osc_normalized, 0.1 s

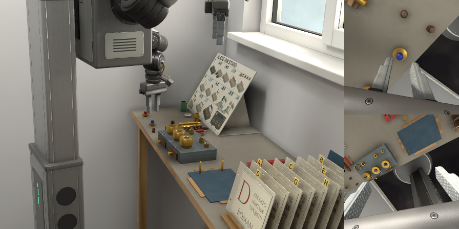R 380 -135 457, 0 0 -100, -45 -89 0, 110. L 405 367 76, 0 0 -100, -97 -23 0, 31. Base. Camera -502 -1456 701, 46 84 -30, 88 -47 3

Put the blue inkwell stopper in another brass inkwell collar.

[0.000, 0.000, 0.000, 0.000, 0.000, 0.000, -1.00, 0.000, 0.006, -0.008, 0.000, 0.000, 0.000, 0.44, 0.000, 0.000, 0.000]
